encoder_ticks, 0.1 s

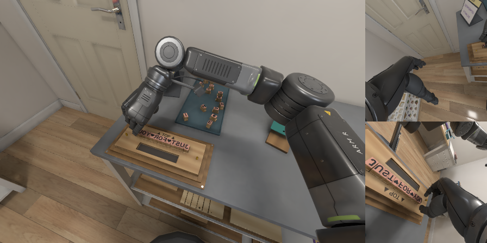R joints 105 22 -82 85 125 -75 -92, 489 39 62, 21 30 -93, -83 56 0, 16, tips 15 25 124, 15 68 126, 6 43 67, -10 40 60, -22 40 54. L joints 25 113 33 118 111 -85 38, 385 334 276, 0 0 -100, -100 0 0, 96, tips 15 12 123, 21 -106 124, 4 -106 125, -13 -107 122, -28 -104 102. Torso joints 136. Base. Head -12 35. Camera 199 -16 405, 64 -17 -75, -20 -98 5
3238,2298,1116,3018,3471,1193,1004,16,15,25,124,15,68,126,6,43,67,-10,40,60,-22,40,54,2332,3338,2420,3387,3309,1086,2484,96,15,12,123,21,-106,124,4,-106,125,-13,-107,122,-28,-104,102,136,0,0,2048,1915,2448

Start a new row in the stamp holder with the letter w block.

3266,2360,1103,3074,3457,1250,1125,16,15,25,124,14,69,126,6,43,71,-10,41,63,-22,40,55,2333,3340,2421,3386,3311,1085,2484,96,15,12,123,21,-106,124,4,-106,125,-13,-107,122,-28,-104,102,135,0,0,2048,1916,2446
